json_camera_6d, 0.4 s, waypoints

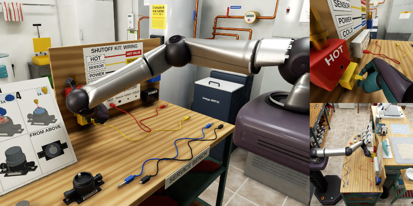R -258 67 910, -46 55 70, 69 -27 67, 1, tips 14 37 124, 15 61 126, 7 45 63, -10 43 56, -22 42 51. Base. Camera 467, 2 -93 -37
{"arm": {"position": [-0.258, 0.067, 0.910], "rotation": [-0.556, -0.792, 0.254, 0.690, -0.269, 0.672], "gripper": 0.001, "thumb": [0.014, 0.037, 0.124], "index": [0.015, 0.061, 0.126], "middle": [0.007, 0.045, 0.063], "ring": [-0.010, 0.043, 0.056], "little": [-0.022, 0.042, 0.051]}, "base": [0.000, 0.000, 0.000]}

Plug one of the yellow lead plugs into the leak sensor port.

{"arm": {"position": [-0.256, 0.066, 0.908], "rotation": [-0.556, -0.792, 0.251, 0.688, -0.269, 0.674], "gripper": 0.005, "thumb": [0.013, 0.034, 0.123], "index": [0.014, 0.065, 0.126], "middle": [0.007, 0.045, 0.063], "ring": [-0.010, 0.042, 0.056], "little": [-0.021, 0.041, 0.051]}, "base": [0.000, 0.000, 0.000]}
